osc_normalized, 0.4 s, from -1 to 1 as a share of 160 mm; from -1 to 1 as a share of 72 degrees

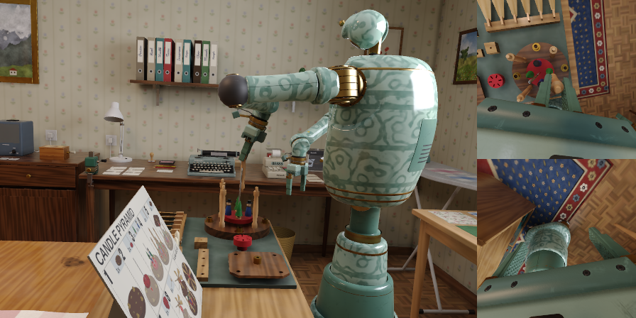R 370 -174 86, 0 1 -100, 0 -100 -1, 110. L 372 225 271, 32 12 -94, 35 -94 0, 19. Base. Camera -485 1351 483, 61 -78 -15, -78 -62 5

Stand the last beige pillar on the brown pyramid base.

[0.000, 0.000, 0.000, 0.000, 0.000, 0.000, -1.00, -0.115, -0.193, -0.421, -0.001, 0.000, -0.003, 1.00, 0.000, 0.000, 0.000]
